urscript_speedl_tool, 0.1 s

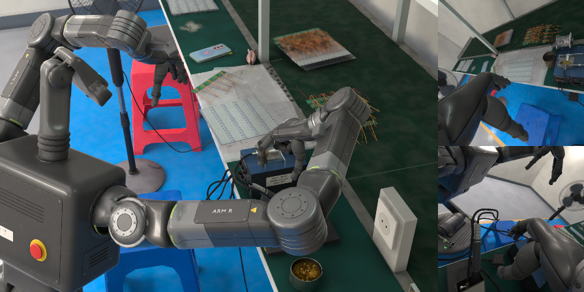R 103 829 1036, -24 97 -9, -84 -16 52, 66, tips 15 5 124, 24 86 125, 6 86 126, -10 40 66, -21 39 60. L -150 708 1195, 0 100 0, -53 0 -85, 96, tips 15 12 123, 21 -106 124, 4 -106 125, -13 -107 122, -28 -104 102. Camera 999, -2 59 80, 100 4 0

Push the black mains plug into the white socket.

speedl(in_tool([-0.041, 0.005, 0.118, 0.16, -0.39, -0.49]), a=5) # right
rq_move(100) # right
set_thumb([0.000, 0.000, 0.000]) # right
set_index([0.000, -0.027, 0.000]) # right
set_middle([0.000, -0.028, 0.000]) # right
set_ring([0.000, 0.000, 0.000]) # right
set_little([0.000, 0.000, 0.000]) # right
speedl(in_tool([0.000, 0.000, 0.000, 0.00, 0.00, 0.00]), a=5) # left
rq_move(0) # left
set_thumb([0.000, 0.000, 0.000]) # left
set_index([0.000, 0.000, 0.000]) # left
set_middle([0.000, 0.000, 0.000]) # left
set_ring([0.000, 0.000, 0.000]) # left
set_little([0.000, 0.000, 0.000]) # left
